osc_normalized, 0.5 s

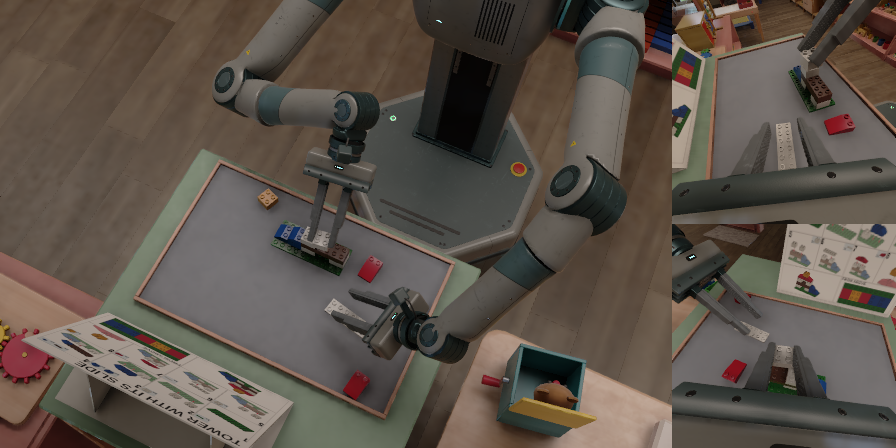R 621 -94 902, 73 9 -68, 12 -99 0, 30. L 708 3 844, -15 -75 -64, -98 20 0, 46. Base. Camera 1205 196 2365, -39 -17 -91, -43 90 1

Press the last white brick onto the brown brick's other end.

[-0.044, 0.109, -0.212, -0.002, -0.007, -0.109, 1.00, 0.012, 0.018, -0.010, 0.000, 0.000, 0.000, 0.28, 0.000, 0.000, 0.000]
